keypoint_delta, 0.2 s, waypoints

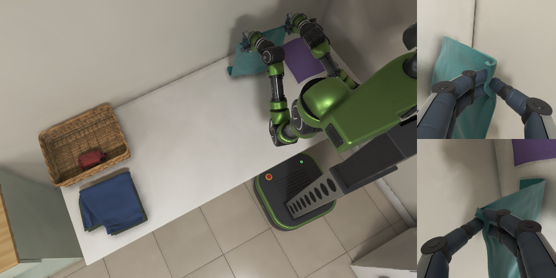R 353 1183 1056, -23 76 61, 26 65 -71, 0, tips 0 -11 145, 12 3 146, -12 4 146. L 139 1184 956, -33 77 55, -39 -64 66, 0, tips 0 12 145, 12 -4 146, -12 -5 147. Base. Camera 1560, -3 93 36, 100 3 0

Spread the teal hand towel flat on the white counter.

R512530469501503497501502497t500530482i500476486m500477486 L512531469501502497501501497t500468480i500525485m500525485 B500500500
